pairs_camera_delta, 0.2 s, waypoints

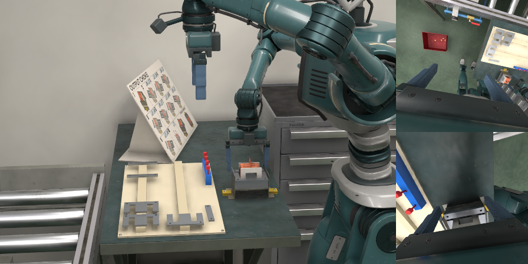R 149 105 2005, 2 97 25, 100 -3 6, 101. L 2 -96 1394, 1 95 31, -7 -31 95, 110. Base. Camera 788, -1 -95 -31

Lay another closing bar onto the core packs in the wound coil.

R: position x=+0 y=+0 z=+0 rotation rx=+0.0 ry=-0.1 rz=+0.0 grip=-10 | L: position x=+0 y=+0 z=+0 | base forward=+0 left=+0 turn_left=+0.0
